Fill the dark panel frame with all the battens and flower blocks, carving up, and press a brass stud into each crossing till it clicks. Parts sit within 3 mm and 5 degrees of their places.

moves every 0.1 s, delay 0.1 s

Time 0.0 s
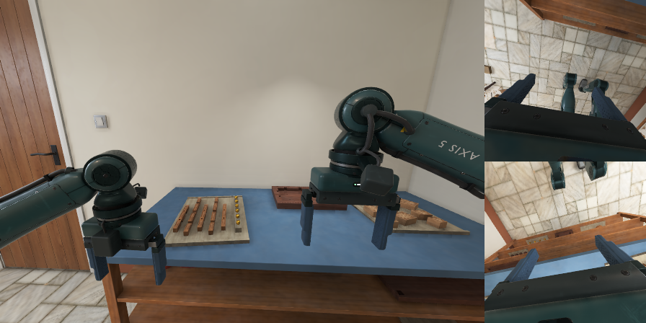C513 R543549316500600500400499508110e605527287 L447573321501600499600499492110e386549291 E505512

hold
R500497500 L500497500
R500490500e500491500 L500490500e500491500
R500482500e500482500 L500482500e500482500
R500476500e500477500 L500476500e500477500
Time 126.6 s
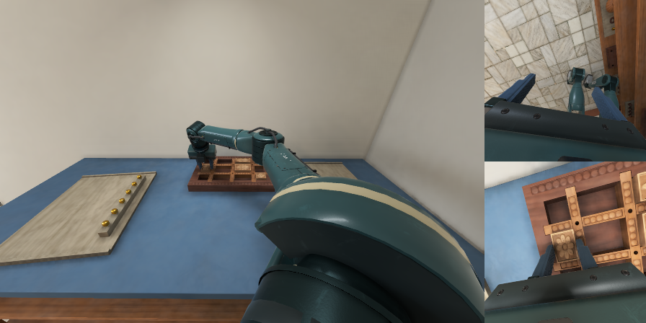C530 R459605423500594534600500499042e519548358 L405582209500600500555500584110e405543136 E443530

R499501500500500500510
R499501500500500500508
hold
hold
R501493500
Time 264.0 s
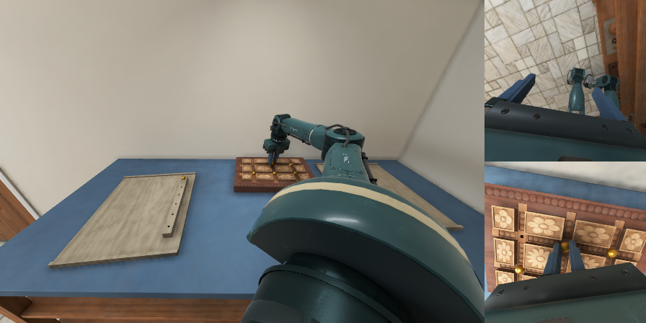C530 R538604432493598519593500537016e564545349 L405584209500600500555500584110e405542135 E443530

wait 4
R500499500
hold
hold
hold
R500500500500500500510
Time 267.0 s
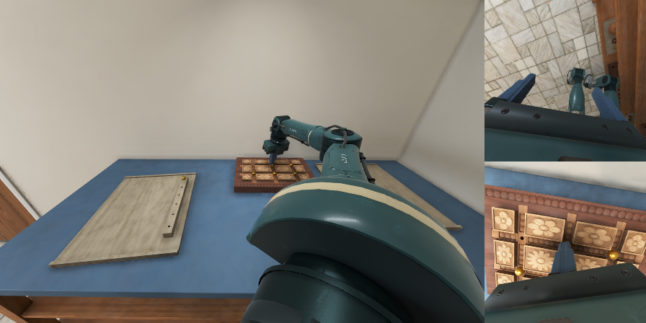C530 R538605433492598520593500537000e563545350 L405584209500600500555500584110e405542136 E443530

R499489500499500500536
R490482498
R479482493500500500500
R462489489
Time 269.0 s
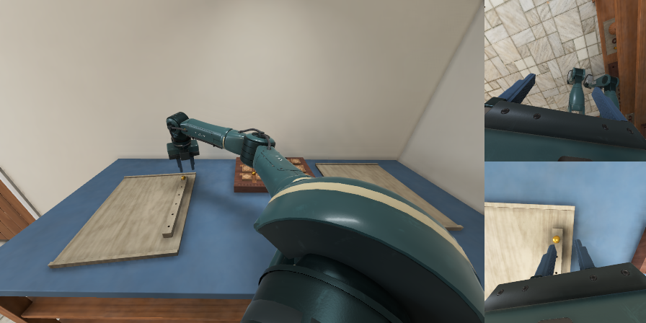C530 R441596405492598519593500537036e512550357 L405584209500600500555500584110e405542135 E443530

R489506497
hold
R499502500
hold
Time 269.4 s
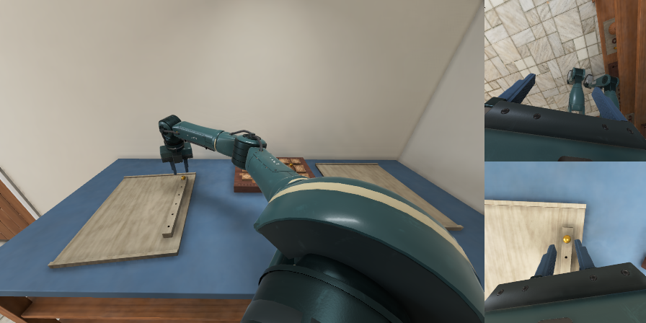C530 R436598403492598519593500537036e506550355 L405584209500600500555500584110e405542135 E443530

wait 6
R501505503500500500492
R501510505
R500516504
R499519502
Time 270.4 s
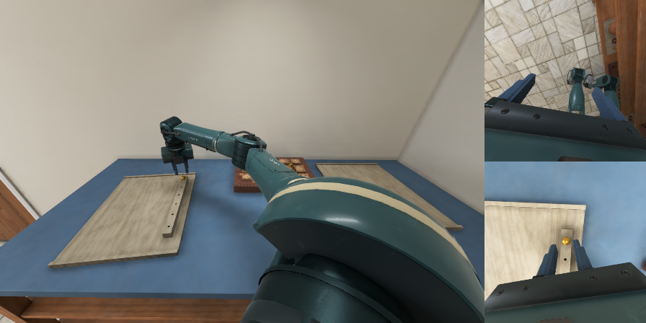C530 R437600404492598519593500537028e506551355 L405584209500600500555500584110e405542135 E443530

R500516501
R500511500
R500505500
hold
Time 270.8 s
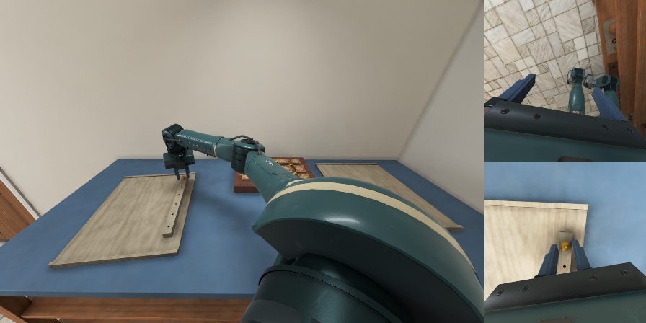C530 R437607405492598519593500537028e505554355 L405584209500600500555500584110e405542135 E443530

hold
R500500500500500500481
hold
hold
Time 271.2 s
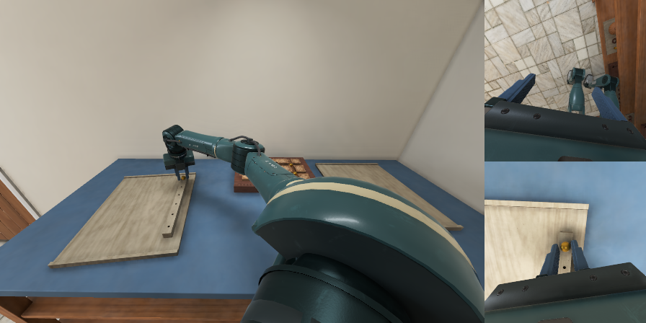C530 R436607405492598519593500537019e505554354 L405584209500600500555500584110e405542135 E443530

hold
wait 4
R500495500
R500489500
R500485500
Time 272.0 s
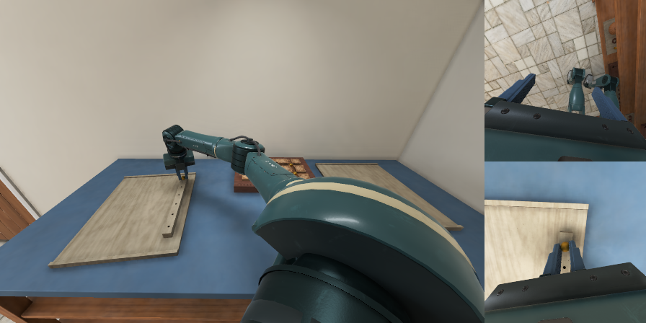C530 R436607405492598519593500537016e505554354 L405584209500600500555500584110e405542135 E443530

R500483500
R500481500
R502479500
R511478503
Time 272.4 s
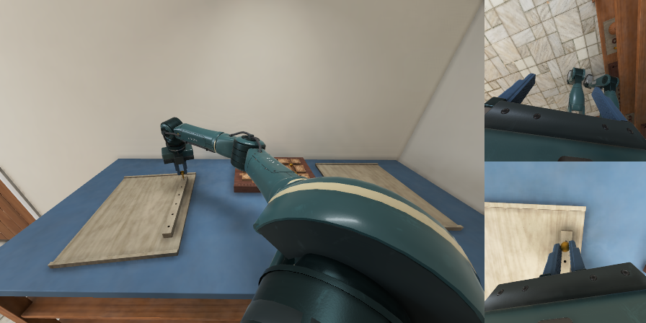C530 R436599405492598519593500537016e505551355 L405584209500600500555500584110e405542135 E443530

R522476508
R539478514
R551483519
R558488521
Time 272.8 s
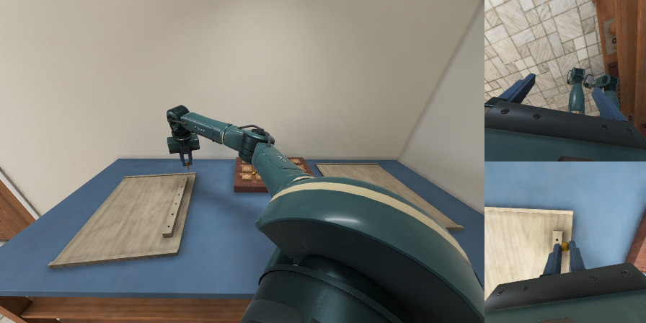C530 R446590408492598520593500537016e513547357 L405584209500600500555500584110e405542135 E443530

R559493521
R560496521
R560498521
R559501521
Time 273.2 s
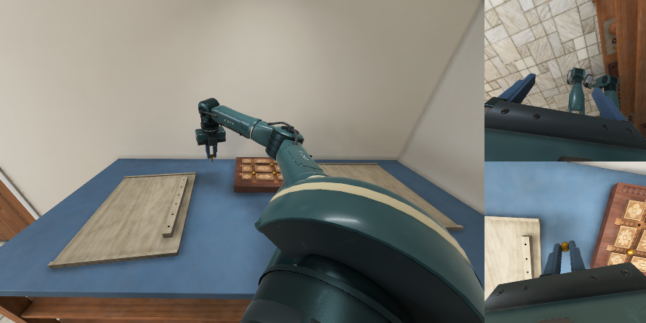C530 R471586417492598519593500537016e532546358 L405584209500600500555500584110e405542135 E443530

R559503521
R558506521
R556508520
R549512518
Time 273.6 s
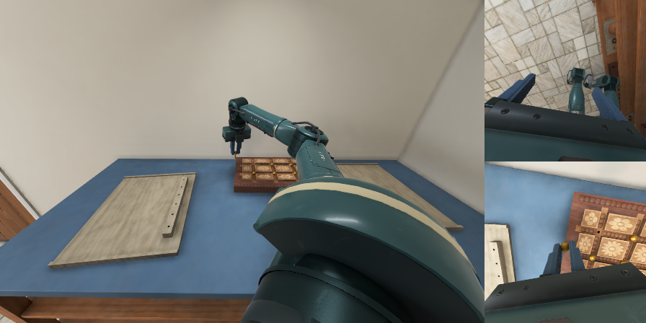C530 R497587426492598519593500537016e546546356 L405584209500600500555500584110e405542135 E443530

R539515514
R525516509
R513515505
R504511502
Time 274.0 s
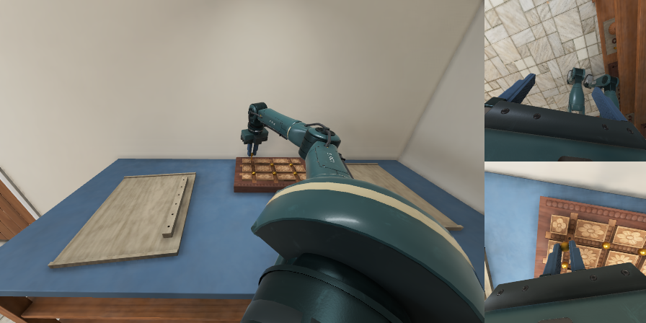C530 R514593432492598519593500537016e552546354 L405584209500600500555500584110e405542135 E443530

R501508500
R500506500
R500505500
hold
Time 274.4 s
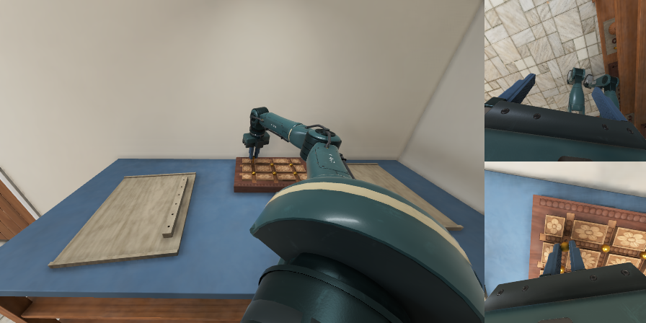C530 R515597432492598519593500537016e553547354 L405584209500600500555500584110e405542135 E443530

hold
hold
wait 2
R500504500
R500508500
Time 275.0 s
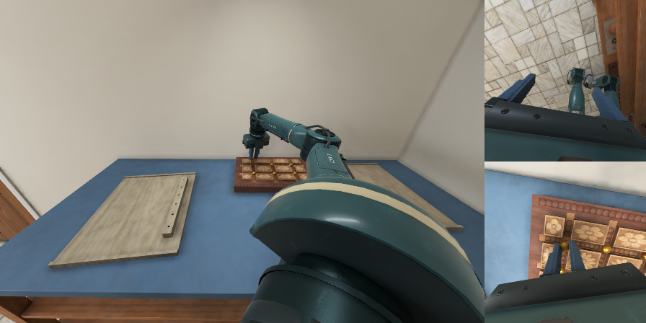C530 R515598432492598519593500537016e553547354 L405584209500600500555500584110e405542135 E443530

R500510500
R499510500
R500510499
R500510499
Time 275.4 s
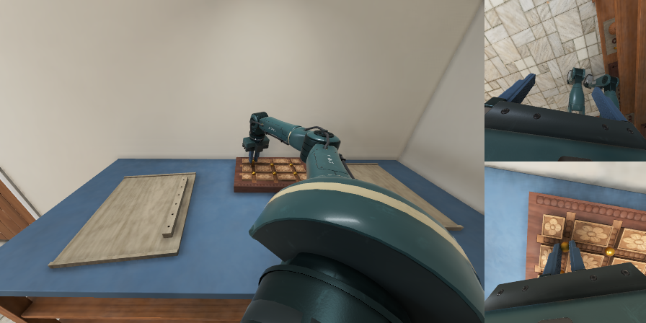C530 R515602432492598519593500537016e553548354 L405584209500600500555500584110e405542135 E443530

R500506500
hold
R500500500
hold
R500500500500500500510
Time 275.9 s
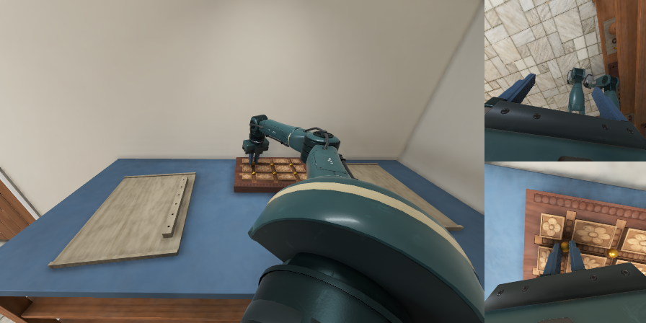C530 R515605432492598519593500537016e553548354 L405584209500600500555500584110e405542135 E443530

R500500500500500500507
hold
hold
R500499500
R500494501
